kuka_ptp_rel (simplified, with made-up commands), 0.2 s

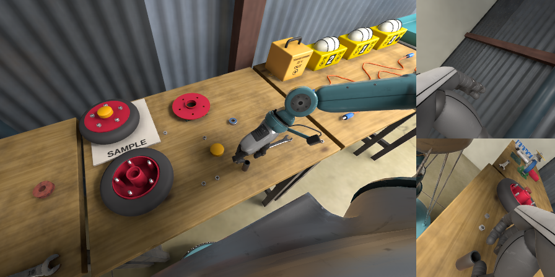R joints 87 82 -107 126 103 -42 -55, 319 -256 63, 0 0 -100, 9 100 0, 18, tips 17 24 106, 17 70 107, 6 44 75. L joints 32 99 21 133 34 -80 145, 434 438 631, 100 -9 2, -8 -96 -26, 96, tips 15 12 123, 21 -106 124, 4 -106 125. Torso joints 309. Base. Head -25 54. Camera 134 -31 535, 53 -25 -81, -42 -91 0

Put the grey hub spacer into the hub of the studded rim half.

R: PTP_REL {A1 -1.77, A2 -1.09, A3 -0.65, A4 -1.31, A5 -0.61, A6 1.90, A7 -0.96}
R: GRIP(12.1)
R: SET_thumb({thumb_x 0.7, thumb_y 4.3, thumb_z 0.3})
R: SET_index({index_x -0.1, index_y -4.8, index_z 0.1})
L: PTP_REL {A1 0.12, A2 -0.14, A3 0.00, A4 0.02, A5 0.01, A6 -0.06, A7 -0.15}
